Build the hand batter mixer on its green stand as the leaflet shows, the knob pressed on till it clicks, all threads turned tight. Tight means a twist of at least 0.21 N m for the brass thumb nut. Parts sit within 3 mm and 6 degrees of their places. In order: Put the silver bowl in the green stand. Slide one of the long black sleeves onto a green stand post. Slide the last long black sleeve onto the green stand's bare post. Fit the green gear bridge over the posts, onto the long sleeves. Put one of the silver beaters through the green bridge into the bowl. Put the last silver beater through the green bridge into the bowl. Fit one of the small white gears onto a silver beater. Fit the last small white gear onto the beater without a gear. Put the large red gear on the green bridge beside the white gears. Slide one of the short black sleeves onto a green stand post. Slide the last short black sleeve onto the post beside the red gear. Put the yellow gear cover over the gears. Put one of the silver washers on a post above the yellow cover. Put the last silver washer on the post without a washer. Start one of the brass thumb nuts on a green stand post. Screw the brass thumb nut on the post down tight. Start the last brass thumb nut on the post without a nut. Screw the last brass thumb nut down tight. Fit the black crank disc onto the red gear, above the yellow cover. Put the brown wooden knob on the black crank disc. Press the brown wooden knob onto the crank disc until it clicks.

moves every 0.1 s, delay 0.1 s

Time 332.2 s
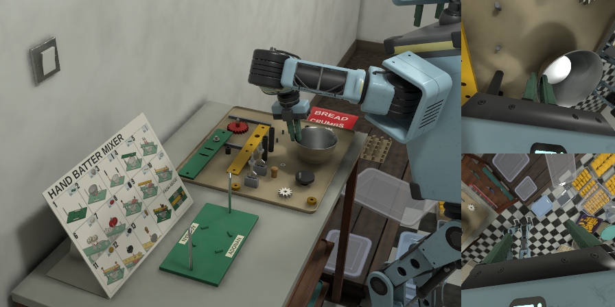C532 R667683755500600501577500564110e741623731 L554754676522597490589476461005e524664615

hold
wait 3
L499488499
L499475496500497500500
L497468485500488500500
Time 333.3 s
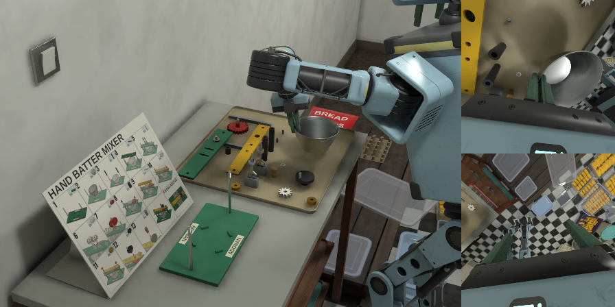C532 R667683755500600501577500564110e741623731 L551740665523597497596477487005e522658596

L491484458500468499500
L491483458499469499500
L490484458499469499500
L489484458500469500500
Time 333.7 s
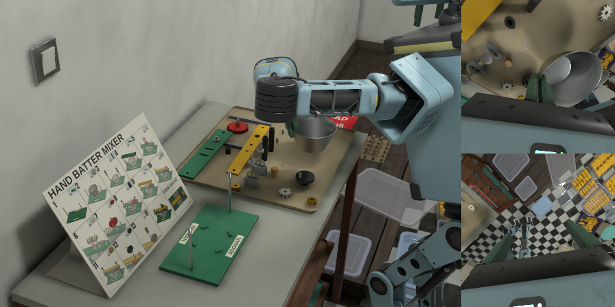C532 R667683755500600501577500564110e741623731 L547733647522597509591476533005e527664567

L488485458500469500500
L487485458499469499500
L485484458499468499500
L484483459500468500500
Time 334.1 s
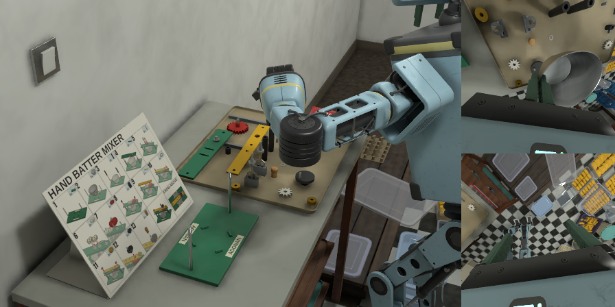C532 R667683755500600501577500564110e741623731 L541726629516597518567476571005e540676542

L483484459500469500500
L481484459500469499500
L480484459500469499500
L479484459499469500500
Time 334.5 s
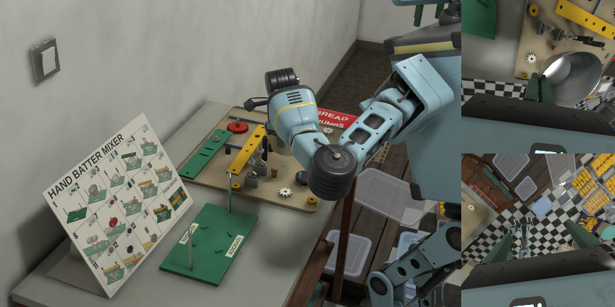C532 R667683755500600501577500564110e741623731 L534719611506597524527475593005e557687529

L478484459499469500500e525499486
L477483459500469500500e524489485
L476483459500469500500e523484485
L476484460500469500500e518486489
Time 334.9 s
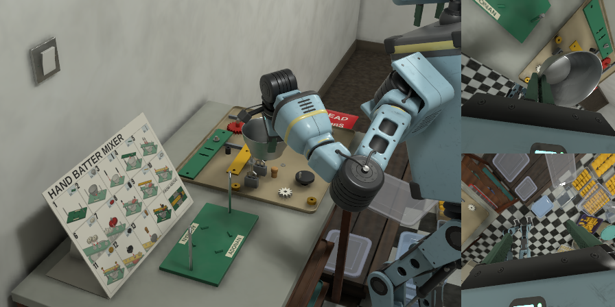C532 R667682755500600501577500564110e741623731 L525712594495597524481476595005e568688522

Re500497499 L475482460500469500500e515483491
L475485460500469500500e514483492
L476485460500469500500e508489496
L476487459500469501500e506494497
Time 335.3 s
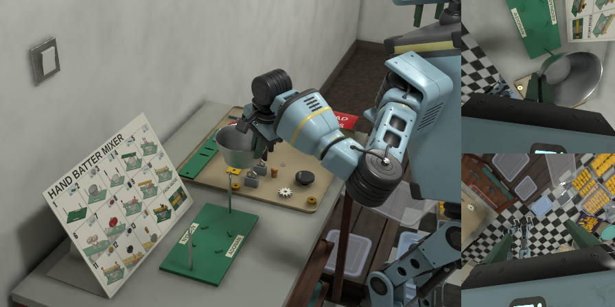C532 R667683755500600500577500564110e741623731 L514705576485597519440476576005e575681517

L476497461500470500500e506489497
L480519468500475500500e512488495
L486541477500482500500e515497495
L493556487500491501500e513508497
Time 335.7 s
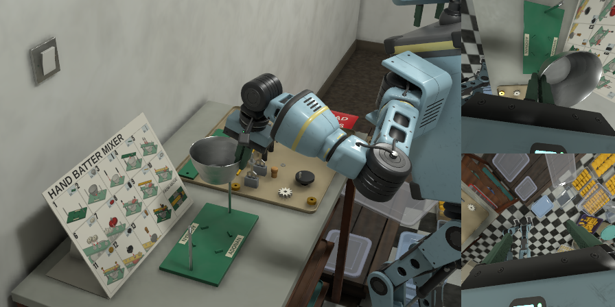C532 R667683755500600501577500564110e741622731 L504705560479597511414476544005e579677516

L498562496500497501500e510510498
L500559501e506509499
L501552502e503509500
L501539501e500507501
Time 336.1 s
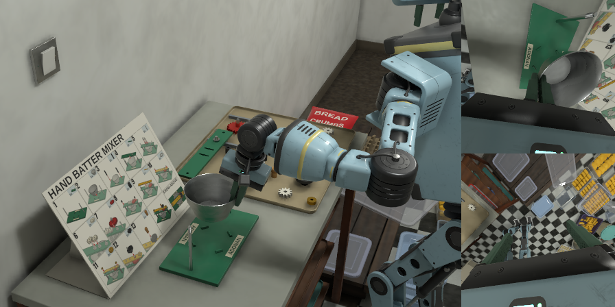C532 R667682755500600501577500564110e741622730 L502730556477597509410475536005e583680515

L501526501e499505501
L501515501e499504501
L501508501
L500503500500500500500
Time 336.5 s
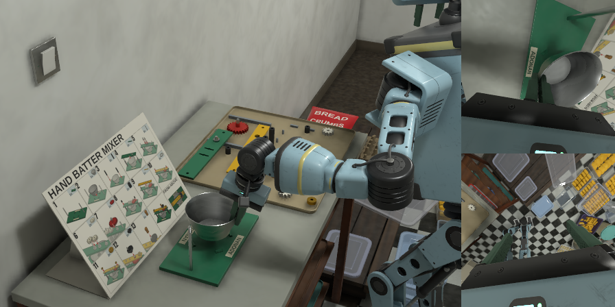C532 R667682755500600501577500564110e741622731 L502742557477597510410475536005e583682515

hold
hold
hold
hold
L499507502
